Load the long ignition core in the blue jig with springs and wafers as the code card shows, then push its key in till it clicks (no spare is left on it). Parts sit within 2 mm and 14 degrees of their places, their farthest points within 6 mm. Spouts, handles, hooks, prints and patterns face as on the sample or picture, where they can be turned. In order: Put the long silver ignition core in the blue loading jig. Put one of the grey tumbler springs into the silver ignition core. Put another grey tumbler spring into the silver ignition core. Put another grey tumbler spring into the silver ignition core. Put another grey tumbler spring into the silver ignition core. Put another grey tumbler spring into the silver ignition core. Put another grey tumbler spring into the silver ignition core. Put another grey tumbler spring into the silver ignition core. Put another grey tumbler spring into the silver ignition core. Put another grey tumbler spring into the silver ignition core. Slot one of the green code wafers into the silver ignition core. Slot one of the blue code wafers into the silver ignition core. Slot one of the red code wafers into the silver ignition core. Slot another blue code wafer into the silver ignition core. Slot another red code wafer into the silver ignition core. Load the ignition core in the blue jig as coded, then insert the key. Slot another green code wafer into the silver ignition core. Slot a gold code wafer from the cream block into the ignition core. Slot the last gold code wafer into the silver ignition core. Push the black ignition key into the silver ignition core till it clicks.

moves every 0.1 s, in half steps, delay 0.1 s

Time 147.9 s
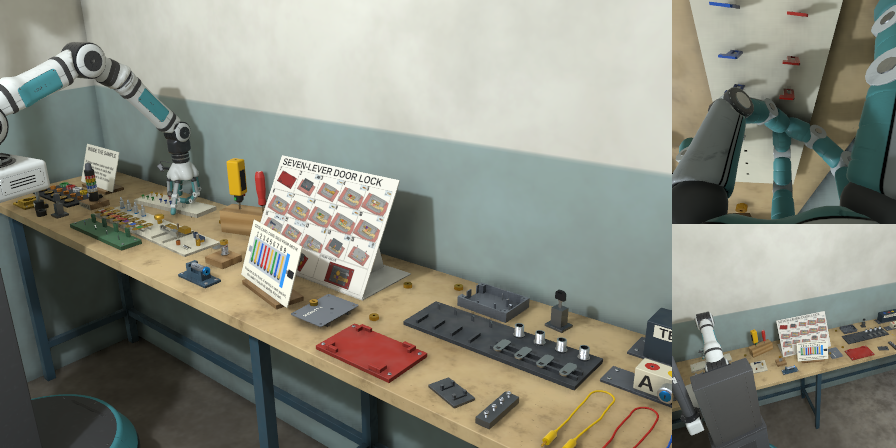C520 R366683811500600500600500509000t500495631i601467638m506505632r494505633l401467640e318553751

Ri493502504r508492491l505502503
R501498498i493502504m491491490
R501492498t500511490i494502503m490490489r509491490l504502502
R500486496i495502503m490490488
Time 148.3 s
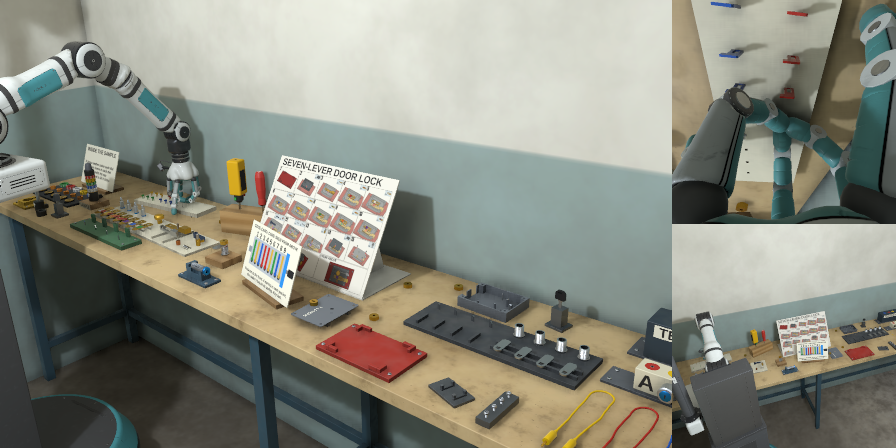C520 R366683811500600500600500509000t500495631i593470643m506505632r494505633l406469643e318552751

R501472492l502501501
R501458486l503501501
R506444470500498500500
R510436452500496500500
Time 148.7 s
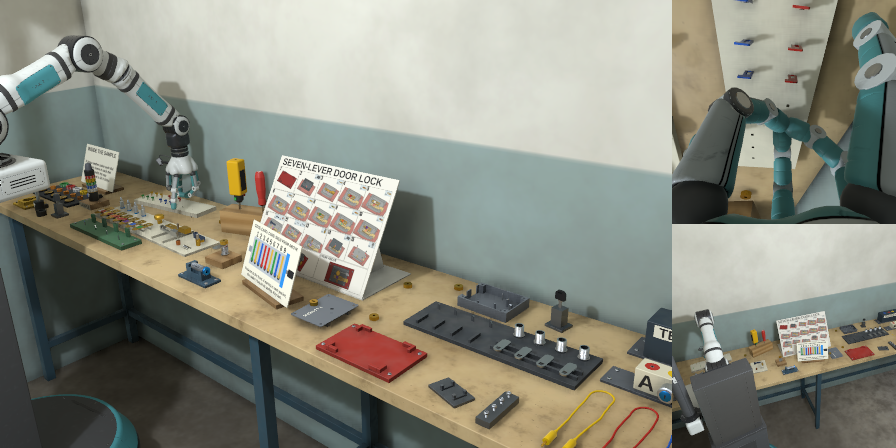C520 R366676809500600500600500510000t500495632i589471645m506505632r494505633l410471645e318548749

R517440429503492499500
R521454409503488499500
R524470397501486496500
R523480395501484496500
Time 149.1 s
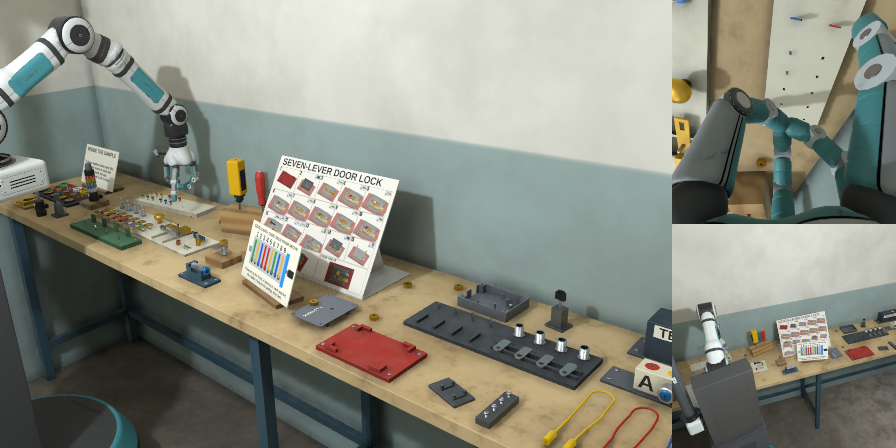C520 R370665793501600502599498516000t500495632i589471645m506505632r494505633l411471645e317534740

R523490393501482496500
R524494391501482496500
R523498393501482496500m490489487
R523498393504480495500
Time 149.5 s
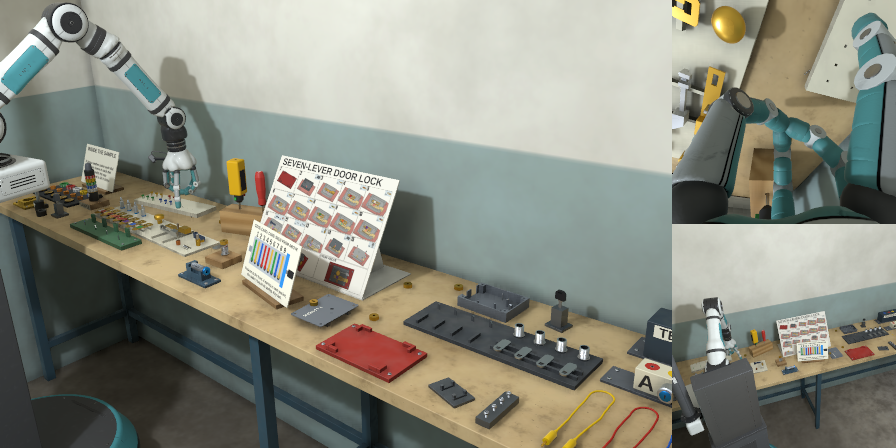C520 R375663770504600504595495529000t500495632i589471645m506505632r494505633l411471645e319525728

R524500391502480494500
R524498391502480494500
R523498393502478494500
R522498392502478494500
